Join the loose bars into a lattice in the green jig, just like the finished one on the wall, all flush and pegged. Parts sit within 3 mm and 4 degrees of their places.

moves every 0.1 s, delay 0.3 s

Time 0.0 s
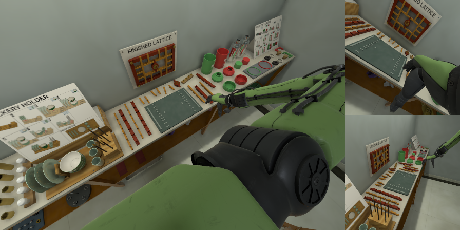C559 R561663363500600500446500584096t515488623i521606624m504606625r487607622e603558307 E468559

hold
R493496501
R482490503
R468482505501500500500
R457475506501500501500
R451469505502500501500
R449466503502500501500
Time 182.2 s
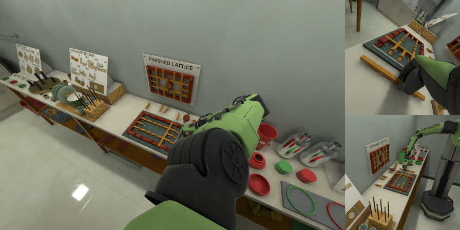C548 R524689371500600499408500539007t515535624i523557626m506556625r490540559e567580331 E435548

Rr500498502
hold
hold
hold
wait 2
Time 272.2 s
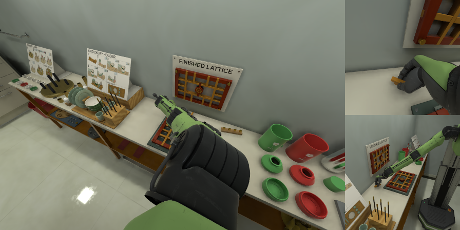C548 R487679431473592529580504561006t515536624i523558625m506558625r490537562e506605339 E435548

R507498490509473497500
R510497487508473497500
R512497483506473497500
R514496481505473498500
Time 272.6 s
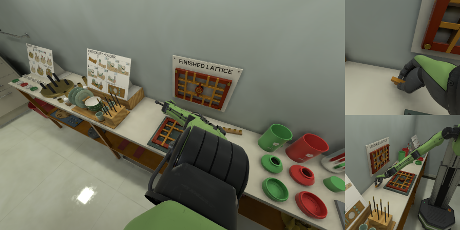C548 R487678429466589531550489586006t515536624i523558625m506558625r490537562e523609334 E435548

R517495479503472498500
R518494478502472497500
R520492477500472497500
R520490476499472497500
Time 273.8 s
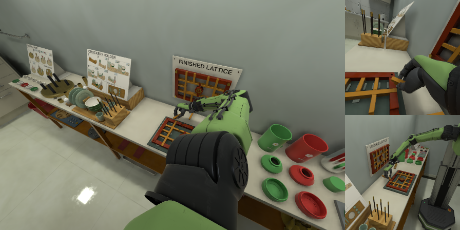C548 R507668400465593487436487575006t515536624i523558625m506558625r490537562e557580338 E435548

R506489479497481497500
R504493487498488498500
R502496494499494499500
R501498497499497500500
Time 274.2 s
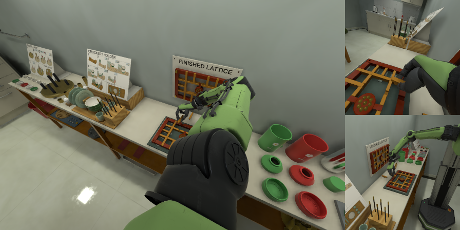C548 R512663388479594472411494546006t515536624i523558625m506558625r490537562e556571343 E435548

hold
hold
hold
R500502500e499502500
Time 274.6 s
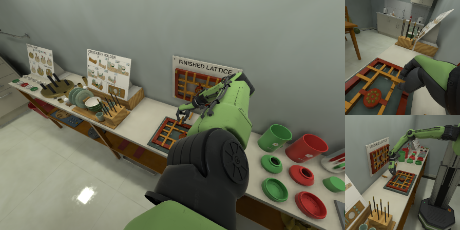C548 R513661386483593469408496538006t515536624i523558625m506558625r490537562e554568344 E435548

R499509500e499509501
R499517501e500517500
R500523501e500522500
R500523501e500523500
R500520500e500520500
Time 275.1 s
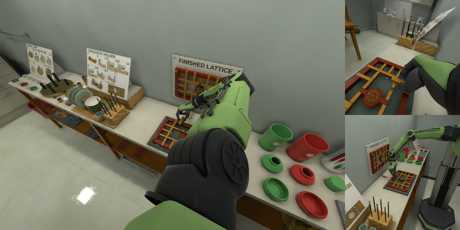C548 R513661386483593469408496538006t515536624i523558625m506558625r490537562e554567344 E435548

R500512500e499512500
hold
hold
hold
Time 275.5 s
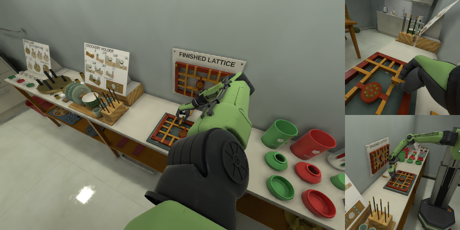C548 R513661386483593469408496538006t515536624i523558625m506558625r490537562e554567344 E435548

hold
hold
R500502499501500500500
R501503499
R501503499
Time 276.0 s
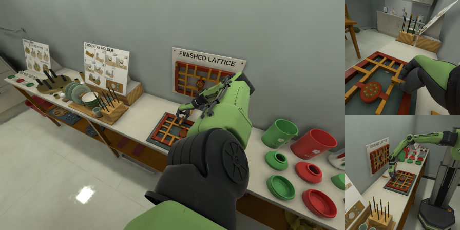C548 R513661386483593469408496538006t515536624i523558625m506558625r490537562e554568344 E435548

hold
hold
hold
hold
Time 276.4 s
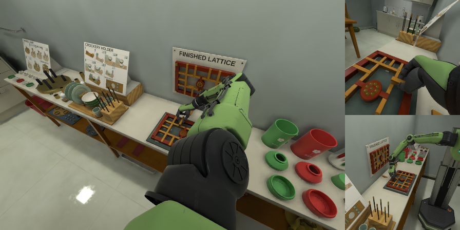C548 R513662386483594470408495538006t515536624i523558625m506558625r490537562e555568344 E435548

R500501500
R500507500e500505500
R500512500e500510500
R499512500e500510500
Re500505500
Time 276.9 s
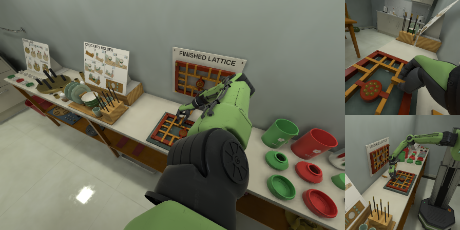C548 R513662386483594470408495538006t515536624i523558625m506558625r490537562e555568344 E435548

hold
R500500499
hold
hold
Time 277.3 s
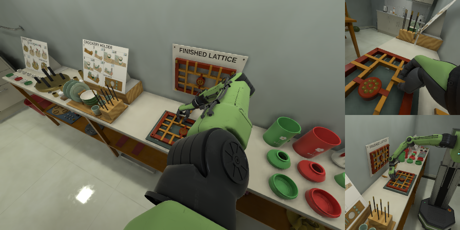C548 R513662386483594469408495538006t515536624i523558625m506558626r490537562e554568344 E435548

R500500501500501499500
R501500502501501499500
R500500501
R498500499
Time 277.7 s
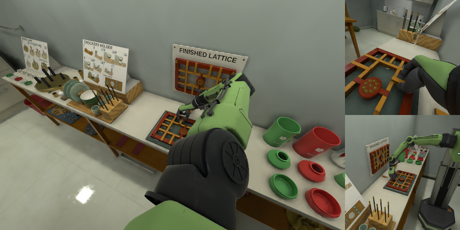C548 R513662386483594469408495538006t515536624i523558625m506558626r490537562e555568344 E435548

R499500498500500500500
R500500497
R501500498
R502500500
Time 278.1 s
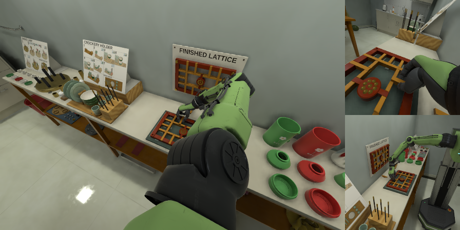C548 R513662386483594470408496539006t515536624i523558625m506558626r490537562e554568344 E435548

R501500501
R500500502
R500500500
R499501499
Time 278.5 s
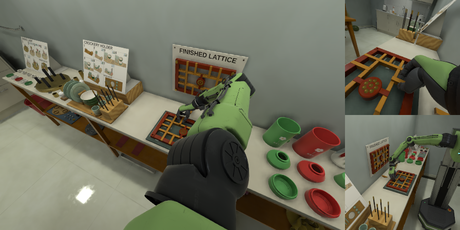C548 R513663386483594470408496539006t515537624i523559625m506558626r490537562e555568344 E435548

hold
hold
hold
hold
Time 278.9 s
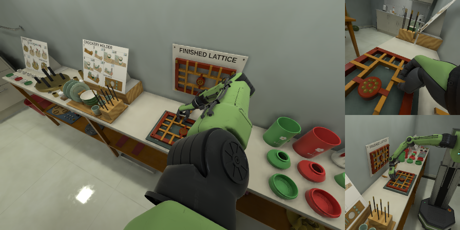C548 R513662386483594470408496539006t515537624i523558625m506558626r490537562e555568344 E435548

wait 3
R500501500
R500503500
R500505500
R500504501
hold
hold
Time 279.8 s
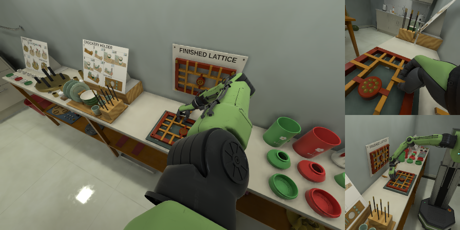C548 R513663386483594470408496539006t515537624i523558625m506558626r490537562e555568344 E435548

hold
R500500499500500500500t501512496i499494498m500494497r500499501
Rt500501500i500499500m500499500r500500501
Rt500499500i500501500m500501500r500501500
Rt500498500i500503500m500503500r500501499
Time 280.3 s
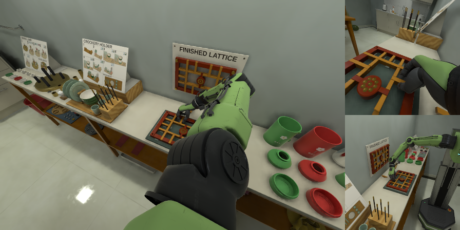C548 R513662386483594470408496539006t515537624i523558625m506558626r490537562e555568344 E435548

Rt500497500i500504500m500504500
Rt500493500i500507500m500507500r500500501
Ri500504500r500501502
Rt500496500r500502503
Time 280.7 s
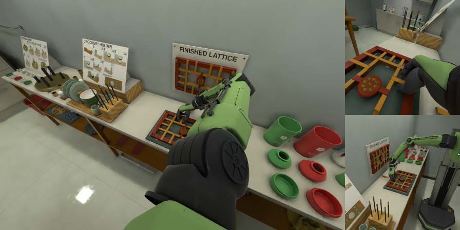C548 R513662386483594470408496539012t515534625i524561625m506560626r490537562e555568344 E435548

Rr500502502
Rm500500499r500502502
hold
hold
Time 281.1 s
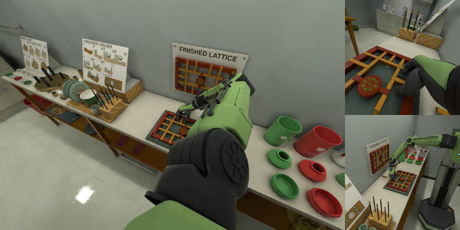C548 R513662386483594470408496539023t515528625i524566625m506566626r490539565e555568344 E435548

hold
R499498500
R499492500e500492500
R500484500e501484499
R500479499e501479499
R500482499e501482499
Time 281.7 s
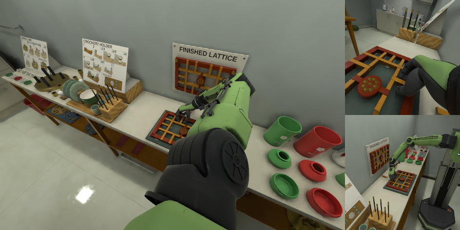C548 R513662386483594470408496539023t515527625i524566625m506566625r490540566e555568344 E435548

R500489499e501489499
hold
hold
hold
